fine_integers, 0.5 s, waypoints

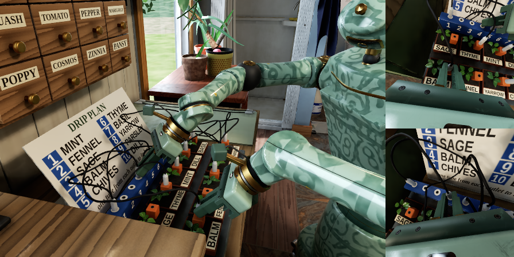R 796 71 64, 68 12 -72, 16 -99 -1, 11. L 661 227 65, 65 -25 -72, -35 -94 1, 12. Base. Camera 722 661 463, -9 -89 -44, -99 10 -1
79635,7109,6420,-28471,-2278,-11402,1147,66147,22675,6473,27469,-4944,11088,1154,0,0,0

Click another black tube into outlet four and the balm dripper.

79597,7148,4560,-28582,-2292,-11137,0,66179,22713,4796,27560,-4932,10866,35,-16,42,4
